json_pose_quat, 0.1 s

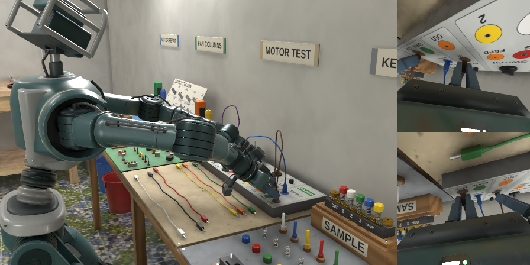R 599 -259 62, 72 1 -69, -1 100 0, 11. L 660 -155 61, 56 -46 -69, 65 76 1, 11. Base. Camera -62 -1224 572, 38 89 -26, 92 -40 -1
{"right": {"position": [0.599, -0.259, 0.062], "rotation": [0.394, -0.005, 0.919, 0.001], "gripper": 0.011}, "left": {"position": [0.660, -0.155, 0.061], "rotation": [0.370, 0.318, 0.863, -0.129], "gripper": 0.011}, "base": [0.000, 0.000, 0.000]}

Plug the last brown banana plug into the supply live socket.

{"right": {"position": [0.600, -0.259, 0.041], "rotation": [0.385, -0.005, 0.923, 0.003], "gripper": 0.000}, "left": {"position": [0.660, -0.155, 0.042], "rotation": [0.363, 0.319, 0.866, -0.127], "gripper": 0.000}}
